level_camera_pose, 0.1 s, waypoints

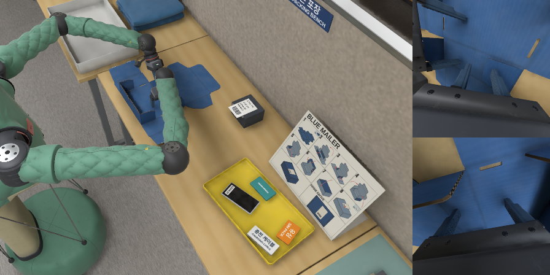R -199 1405 1303, -13 97 22, -86 0 -51, 100. L -219 1383 1403, 26 87 -43, -45 50 74, 44. Base. Camera 1421, 1 79 61, 100 -1 0
R450851576487597522414500449100 L445846601526587457455550574044 B500500500

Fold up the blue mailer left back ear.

R450854576487597521415500448100 L445846601526587457455550574045 B500500501
